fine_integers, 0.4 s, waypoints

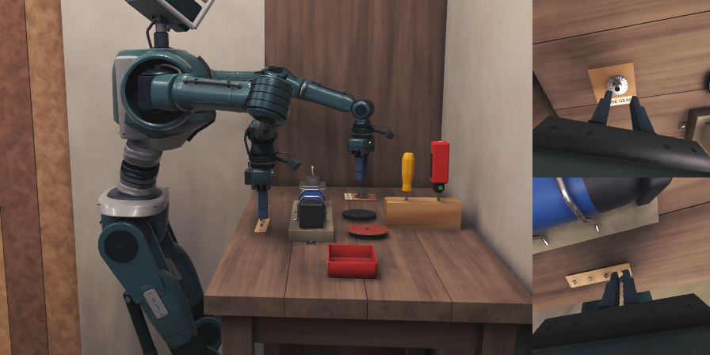R 291 -128 52, 1 1 -100, -11 -99 -1, 8. L 609 267 75, 0 0 -100, -47 -88 0, 32. Base. Camera 261 -1748 448, 2 98 -18, 100 -2 0
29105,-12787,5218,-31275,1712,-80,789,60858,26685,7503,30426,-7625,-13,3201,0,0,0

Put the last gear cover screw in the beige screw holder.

29057,-12857,3213,-31290,1706,-92,520,60852,26706,7497,30428,-7619,-15,3200,7,-3,2
